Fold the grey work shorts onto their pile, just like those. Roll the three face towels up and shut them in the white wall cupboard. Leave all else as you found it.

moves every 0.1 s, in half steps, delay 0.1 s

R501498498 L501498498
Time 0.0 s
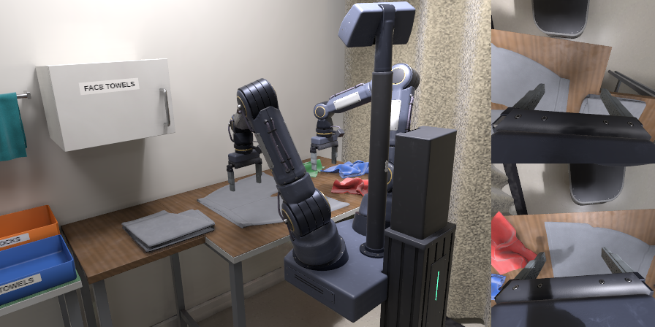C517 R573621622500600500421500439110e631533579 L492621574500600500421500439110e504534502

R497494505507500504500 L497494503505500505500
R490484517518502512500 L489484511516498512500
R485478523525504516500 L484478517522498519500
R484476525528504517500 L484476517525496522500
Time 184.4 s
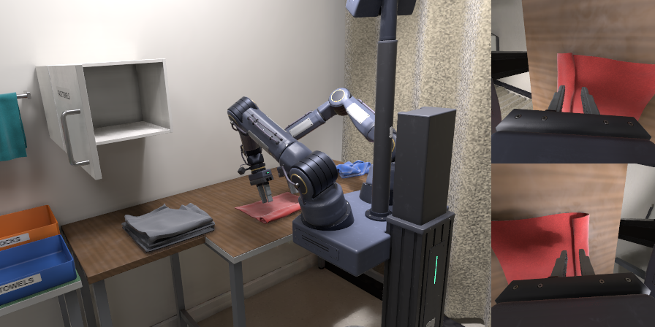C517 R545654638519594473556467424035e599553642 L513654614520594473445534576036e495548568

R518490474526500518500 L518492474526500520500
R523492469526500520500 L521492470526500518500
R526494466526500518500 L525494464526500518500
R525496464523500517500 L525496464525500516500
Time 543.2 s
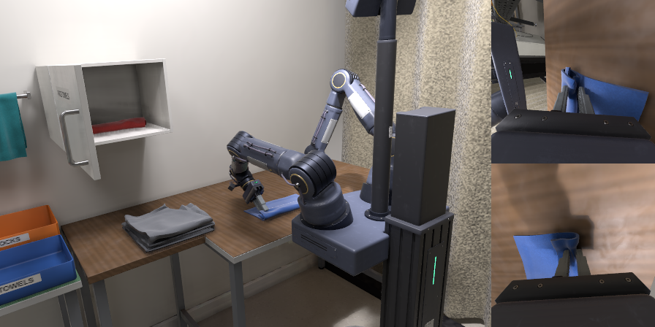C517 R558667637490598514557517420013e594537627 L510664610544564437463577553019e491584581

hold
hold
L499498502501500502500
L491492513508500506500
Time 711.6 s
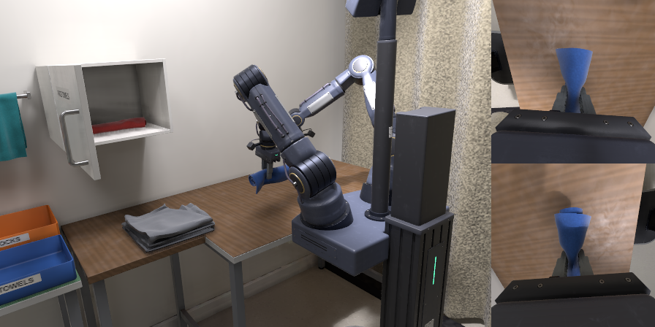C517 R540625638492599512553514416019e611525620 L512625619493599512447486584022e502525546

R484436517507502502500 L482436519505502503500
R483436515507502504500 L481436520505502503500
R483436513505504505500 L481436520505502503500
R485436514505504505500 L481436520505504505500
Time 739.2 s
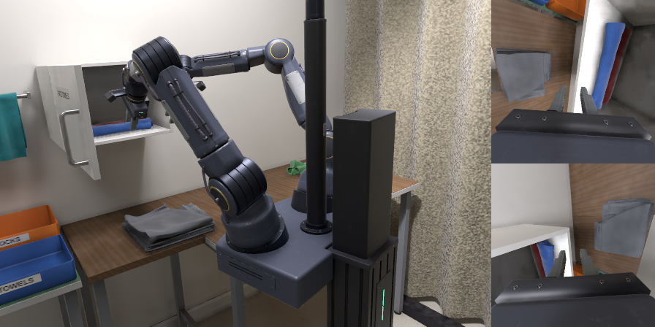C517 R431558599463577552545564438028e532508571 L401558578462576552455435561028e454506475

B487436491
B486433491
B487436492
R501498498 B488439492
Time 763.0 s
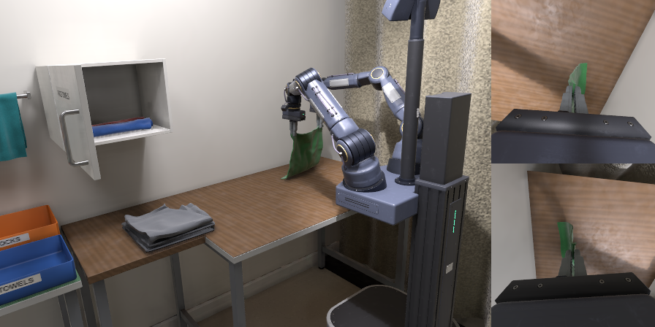C517 R593606760497600504571505430004e657541710 L551606718497600504429495570004e560535638

R485458481499506498500 L469458486500506500500
R484458479500506500500 L469458486500506500500
R484458478500508500500 L469458484500508500500
R484458478500508500500 L469458484500508500500
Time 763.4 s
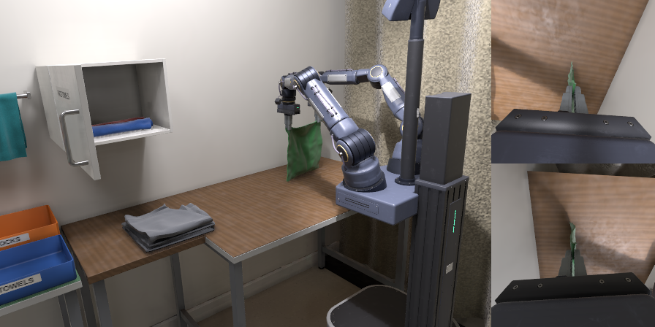C517 R590598757497600503568504427004e655539707 L545598715497600504432495573004e558533635

R481458476500508500500 L469458484498508501500
R479458477500506500500 L469460484498506499500
R479460475499506498500 L469460484499506498500
R478460473499508498500 L466460482500508500500
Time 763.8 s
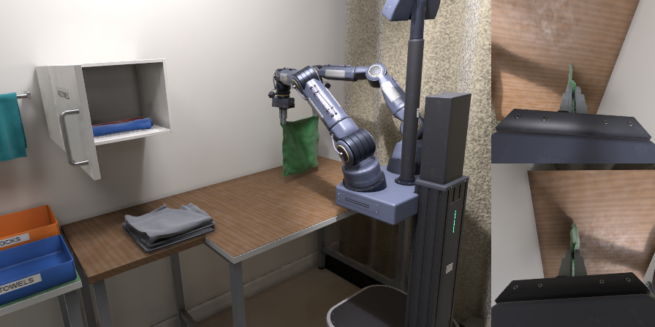C517 R586589752498600503564504424004e651538704 L538589712498600503435496576004e557533633

R478460473500508500500 L466460482500508500500
R481464474498506501500 L469464484500506500500
R487476483 L480476489500504500500
R495492491500502500500 L495492495
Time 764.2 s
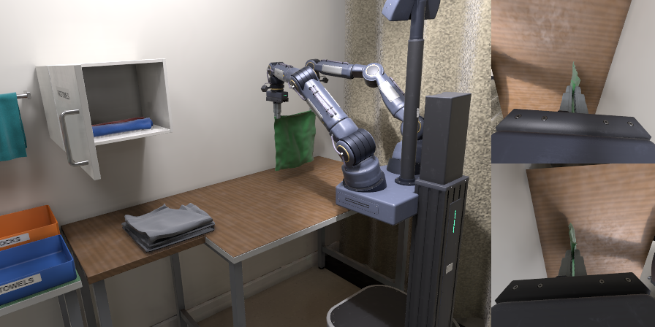C517 R581582748498600503561503421004e647537702 L532583709498600503439496579004e555533632

hold
hold
L501498498
hold
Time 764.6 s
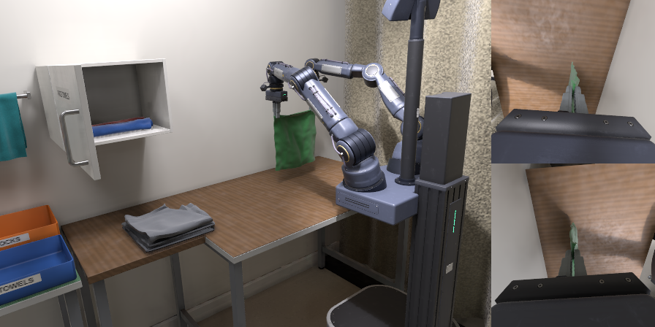C517 R581582747498600503561504421004e647537702 L532583709498600503439496579004e555534632

R502500499
hold
R504500499
hold
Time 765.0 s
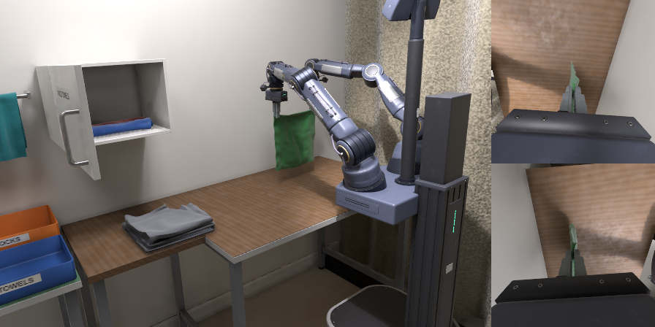C517 R582583748498600503561504421004e647537702 L532583709498600503439496579004e555534632

hold
hold
hold
hold
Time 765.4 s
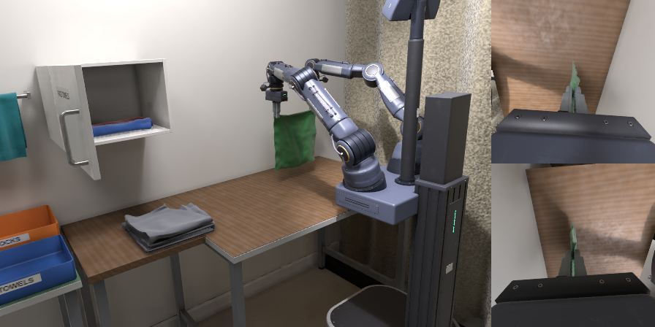C517 R582583748498600503561504421004e647537702 L532583709498600503439496579004e555534632

hold
hold
hold
hold
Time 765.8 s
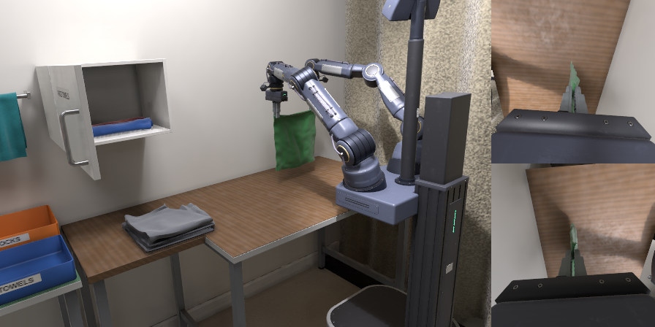C517 R582583748498600503561504421004e647537702 L532583709498600503439496579004e555534632

hold
hold
B500501500
B498507500
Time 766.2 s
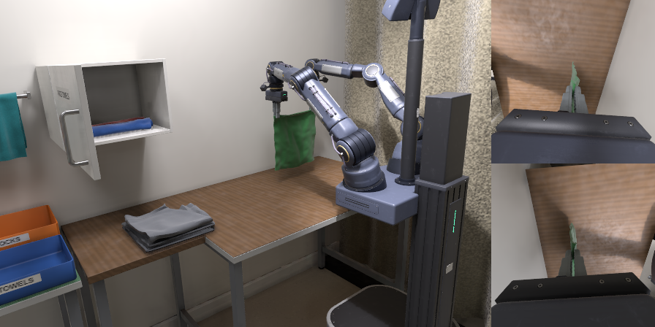C517 R582583748498600503561504421004e647537702 L532583709498600503439496579004e555534632

B494517499
R498496494 B490529499
B487539499
B485547499
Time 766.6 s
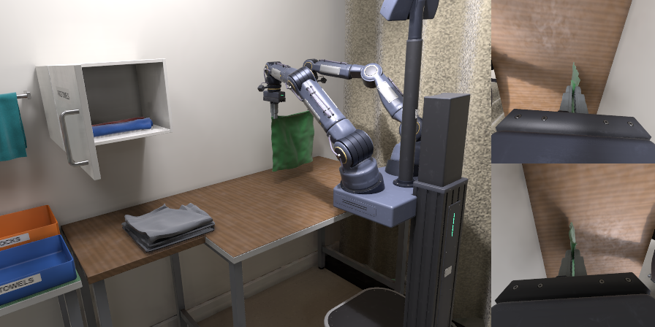C517 R576583739498600503561504421004e640537693 L525583700498600503439496579004e549533623

B483553499
B481559498
B479565498
B478568498
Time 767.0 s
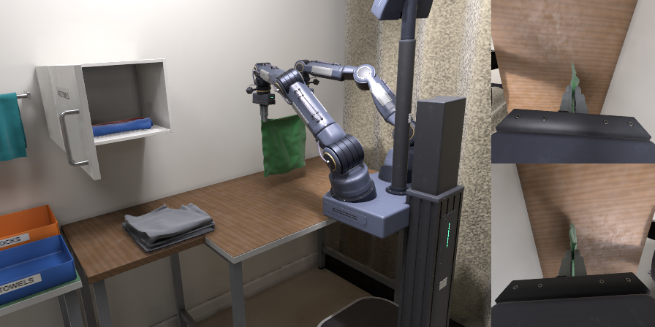C517 R561583719498600503560504420004e626537673 L511583681498600503440496580004e534534604

B478567499
B478567498
B479563499
B481558499
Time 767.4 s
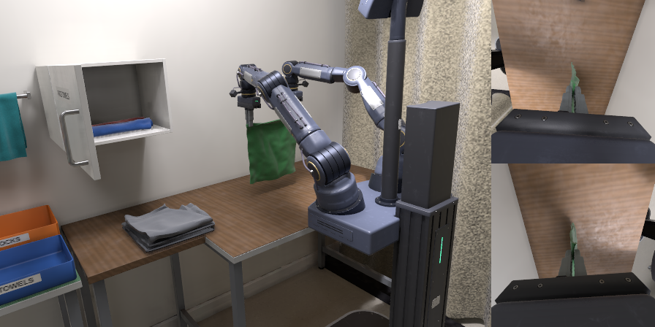C517 R545583696498600503560504420004e609537650 L494583658498600503440496580004e517534581

B483551499
B486543498
B489535499
B492525500
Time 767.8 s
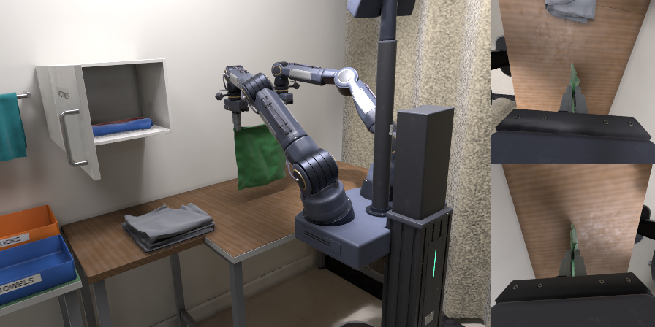C517 R533583681498600503560504420004e598537634 L483583643498600503440496580004e505534566

B496513500
hold
hold
hold
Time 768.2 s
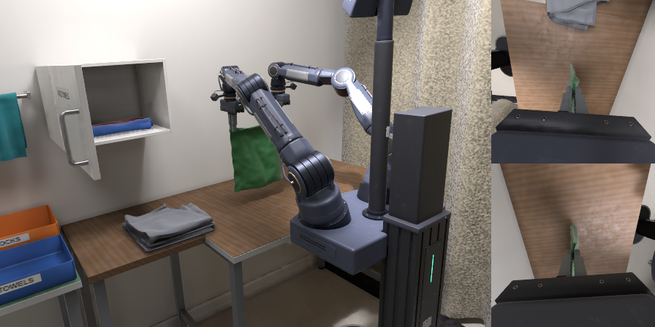C517 R531583678498600503560504420004e596537631 L481583641498600503440496580004e503534564

hold
hold
hold
hold
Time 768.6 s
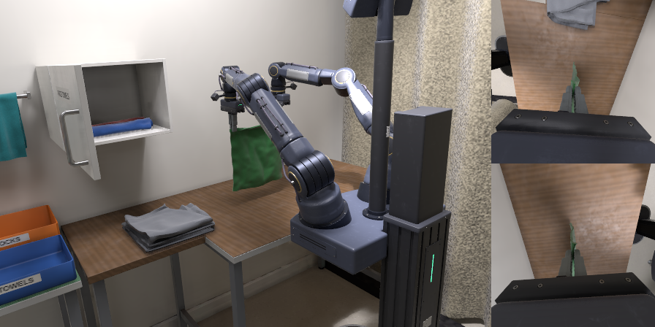C517 R531583678498600503560504420004e596537631 L481583640498600503440496580004e503534563

hold
hold
hold
hold
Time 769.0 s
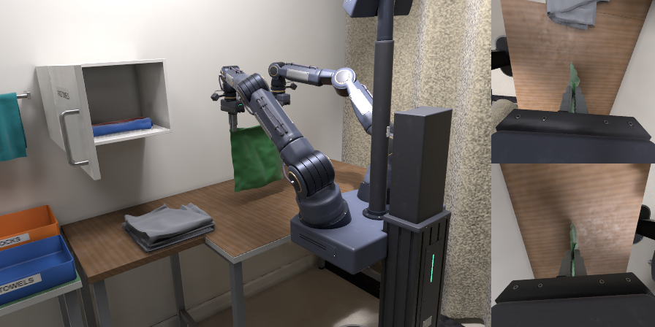C517 R531583678498600503560504420004e596537631 L481583640498600503440496580004e503534563

hold
hold
hold
hold
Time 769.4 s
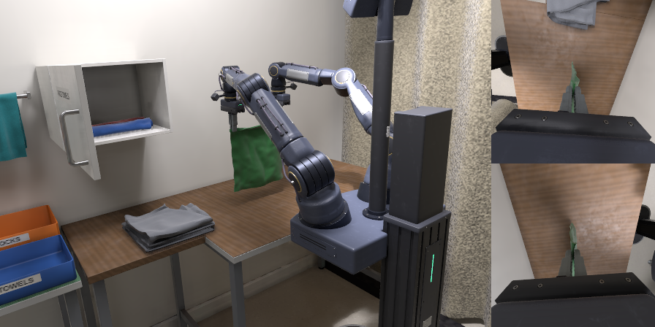C517 R531583678498600503560504420004e596537631 L481583641498600503440496580004e503534563

hold
hold
hold
hold
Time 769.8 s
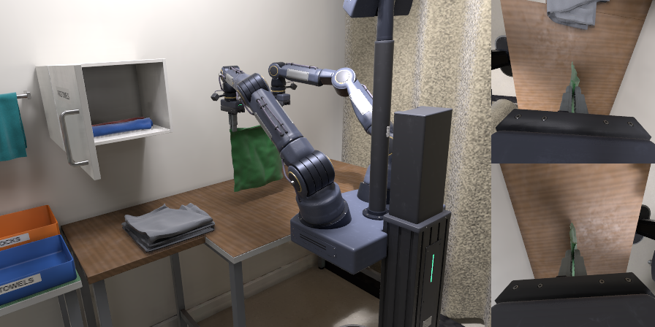C517 R531583678498600503560504420004e596537631 L481583641498600503440496580004e503534563

hold
hold
hold
hold
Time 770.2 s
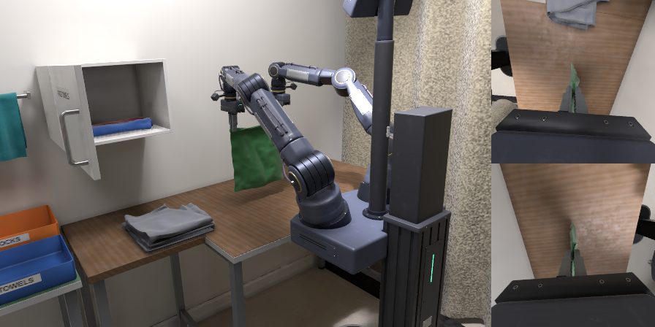C517 R531583678498600503560504420004e596537631 L481583641498600503440496580004e503534563

hold
hold
hold
R495518512 L492518510
R486538525 L484538525
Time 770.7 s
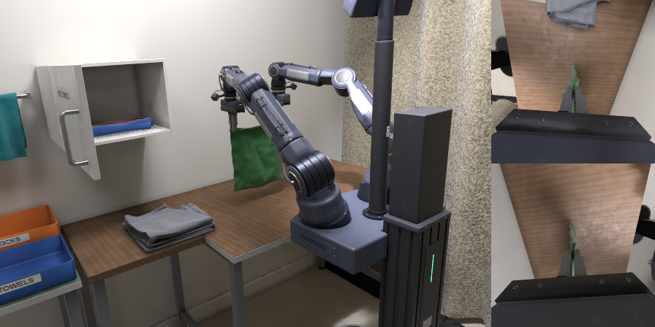C517 R531584679498600503560504420004e595538632 L480584641498600504440496580004e503534564

R485552529 L481552530498502501500
R489550522 L485550523
R496544509 L494544508
R500540500 L499540498
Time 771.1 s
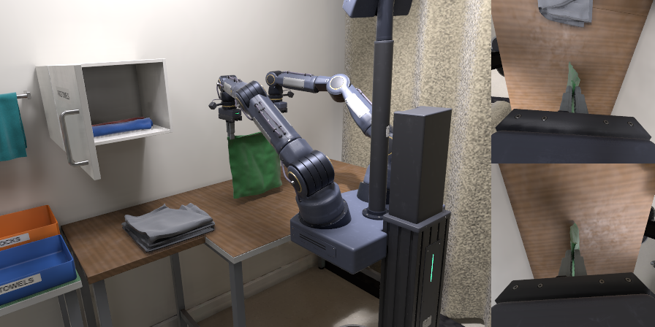C517 R528594684498600503560503420004e592543635 L477594646498600502441497580004e502540570

R508542492500502500500 L506540490
R512540484 L510540485
R518538476 L517538477
R521536470 L521536470
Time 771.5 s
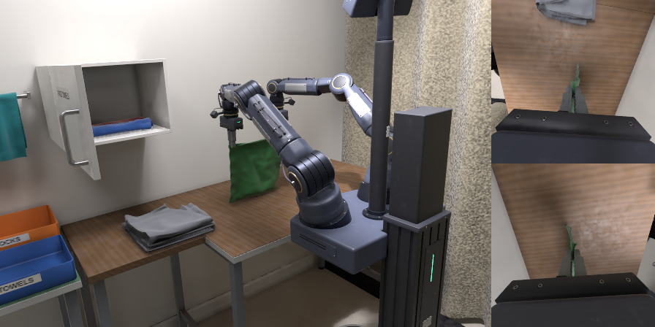C517 R530603681498600503559503419004e597541636 L479603644498600503441497580004e500538566

R525536464 L525538464
R529536461 L529536461
R530536459 L530536457
R532536456 L531536454
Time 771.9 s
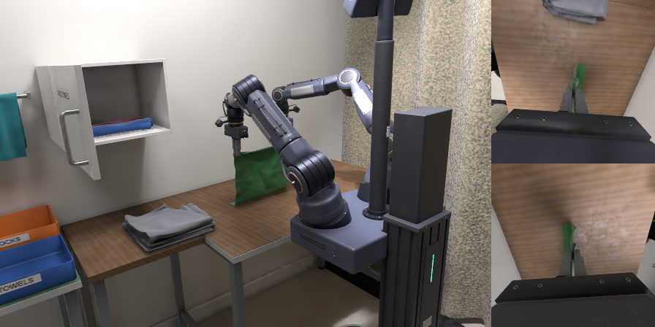C517 R535611674498600503559504419004e604537634 L484611636498600503441497580004e500533559

R534536456 L531536454
R532534456 L530534457
R532536458 L530534457
R529534461 L528536459
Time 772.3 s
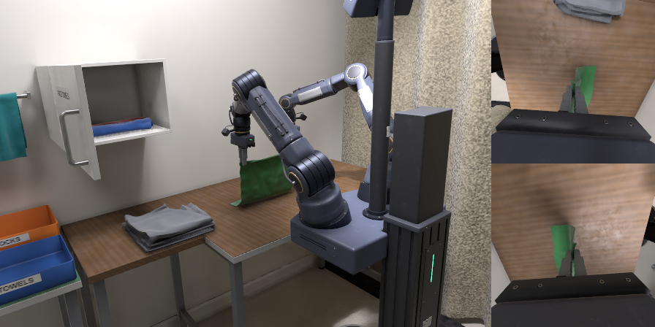C517 R542619665498600503559504419004e610532632 L491618628498600503441497580004e500529554

R529536461 L529536461
R527534464 L525536464
R526536466 L525534464
R525536464 L525536464
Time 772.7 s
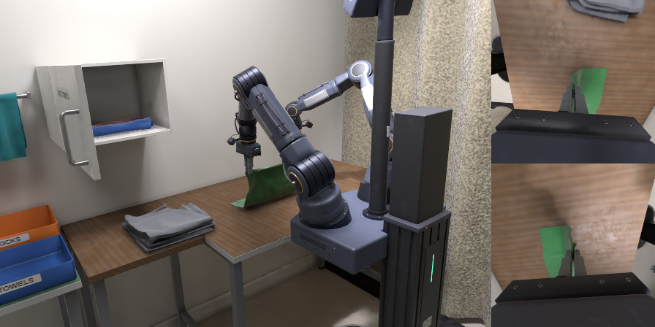C517 R547626658498600503559504419004e613530631 L496626620498600503440497580004e501527551

R525534464 L525534464
R527534464 L525534464
R527534464 L525534464
R527534464498500499500 L527534462
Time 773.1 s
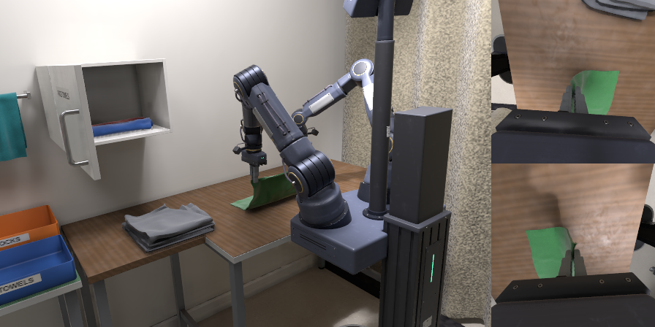C517 R553634651498600503559503419004e615529630 L501634613498600503440497580004e501526550

R525534464 L527534462498502499500
R525536464 L525534464
R525534464 L525536464
R526534466 L525536464
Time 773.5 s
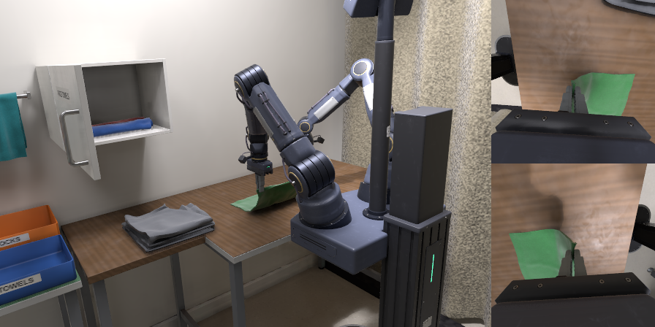C517 R558642644499600502559502419004e614529630 L507641606499600502441498581004e502526551

R526536466 L524536465
R524538467 L524536467
R524538467 L524538465
R525538468499500498500e486512510 L522540467498500499500
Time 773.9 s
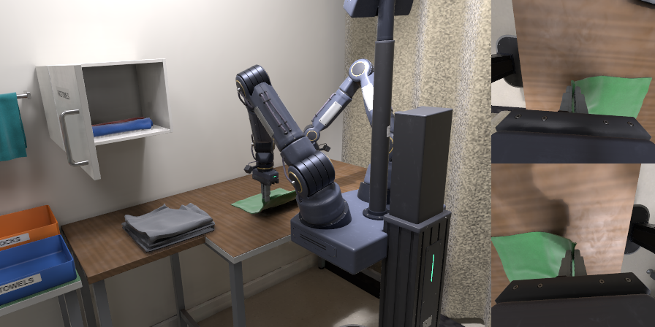C517 R563649637498600502559502419004e612530630 L512649599499600502441498581004e504527553

R524540467498500499500 L522542467
R523540469 L523540469
R521540471 L523540469
R521540471499500498500 L521540470498500499500
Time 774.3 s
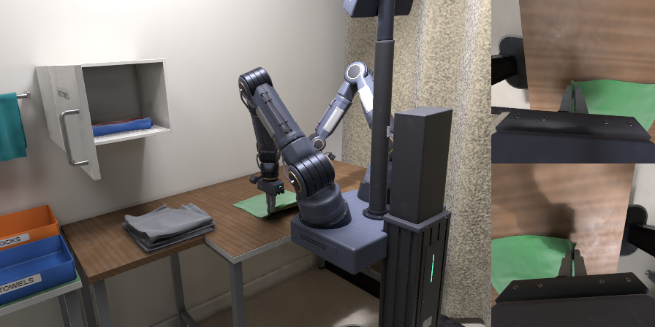C517 R567658631499600501559501420004e608532631 L516658593499600501441499580004e506529560

R514524482 L511524480
R506508492
hold
L501498498
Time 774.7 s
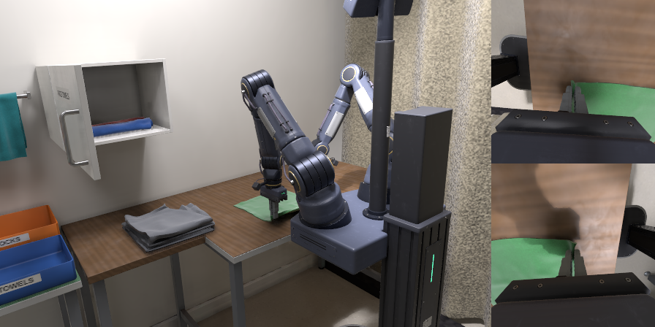C517 R569662629500600500560501420004e605533631 L518661591500600500441500580004e507531562

R502498499498502499500
R500494506490502492500 L497494503490502494500
R496488509482500486500 L494488508482502486500
R495486512476500482500 L492486510477500483500
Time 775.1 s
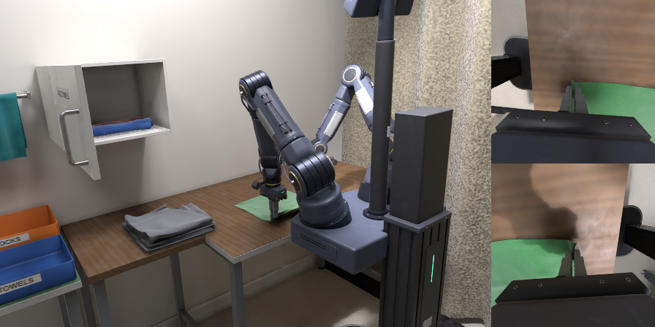C517 R569660630504600494559493420004e608536635 L517660592504600494441507581004e501533561

R495488512474500482500 L492488510474500482500
R497492511472500481500 L494492510472500481500
R497496511471500479500 L492496510472500481500
R495498512471500479500 L492498510471500479500
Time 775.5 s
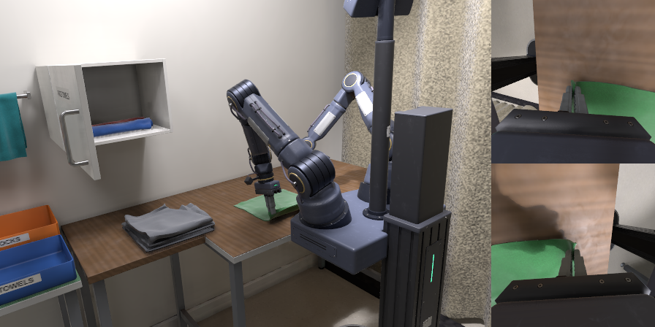C517 R567659632518595475556469423004e608544642 L516659594517595476444530577004e493541562

R493498512471500479500 L492500510471500479500
R495500512471500477500 L492500510469500477500
R495500512471500479500 L492500510470500479500
R495502512471500479500 L492500508472500481500
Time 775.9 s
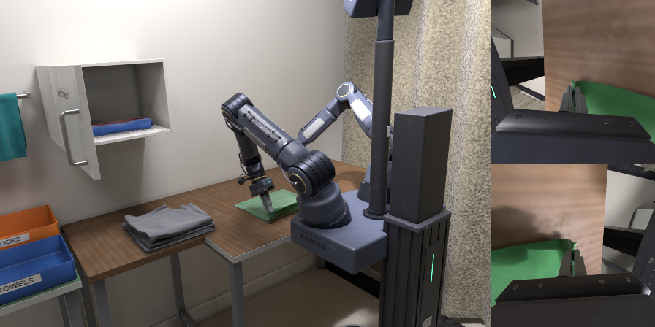C517 R566659635532584456550446432004e603555647 L514659597532584457450554568004e489552568

R496502509474500480500 L494502508474502480500
R496506509474500480500 L494506508472500481500
R496508509474500480500 L494510508472500483500
R496512509474500480500 L494512508474500482500
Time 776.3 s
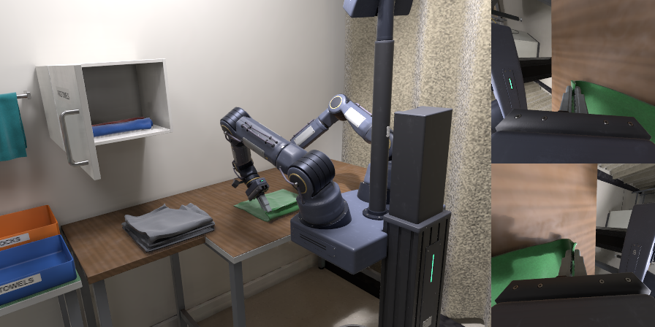C517 R564660637542569441541428444004e596569650 L513660599542570442459572556004e487566575

R498512507477500483500 L495512505477500483500
R499508502485498490500 L496508501485500490500
hold
hold
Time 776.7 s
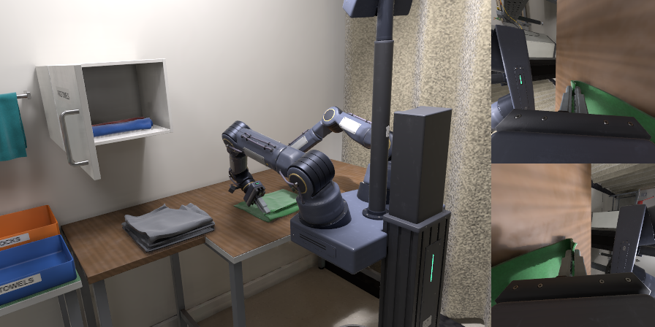C517 R563662638548558434535419453004e591578651 L512662600548559435465581548004e488575579

R502498499502500499500
hold
R502500499
R504504499502500501500 L501504498501502502500
R503510497505500503500 L503510497503502503500
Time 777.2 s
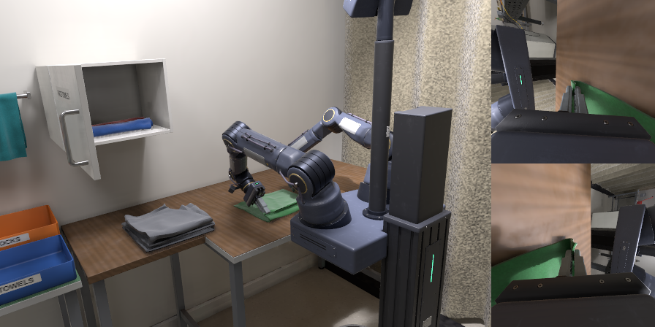C517 R563662638548558434534419453004e591578651 L512662600548559435465581548004e488575579

R503512497507500504500 L505514495505500505500
R503512495509500504500 L505512495505500505500
R504510493510500506500 L504512493507500504500
R504510493508498506500 L505510495508500506500
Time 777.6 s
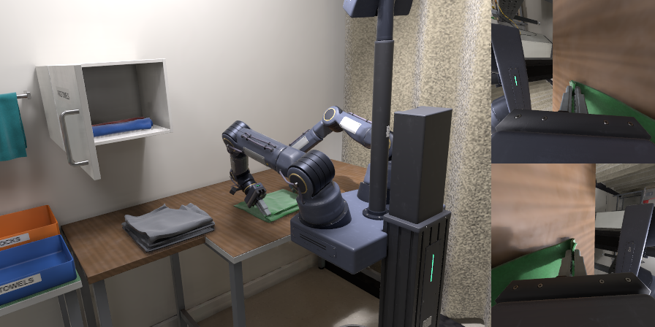C517 R564665638546563437537422449004e592576651 L512665600546563437463578551004e488574579

R503506495 L505506496
hold
hold
L499498498
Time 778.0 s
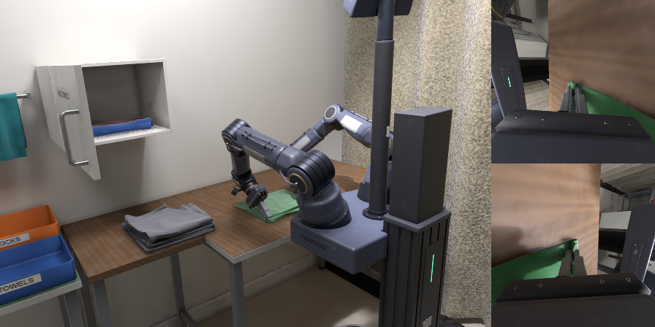C517 R564666637545566439539425447004e593575651 L513666599545566439461576553004e488573578

R501498498500500500511
hold
hold
hold
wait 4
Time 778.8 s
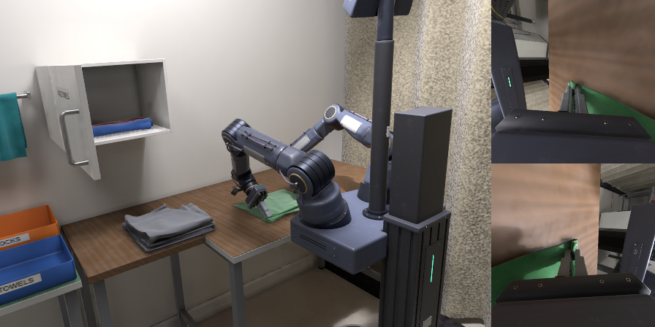C517 R564665637545565439539424447014e593575651 L513666599545566439461576553004e488573578

hold
R501498496
R504496493
hold
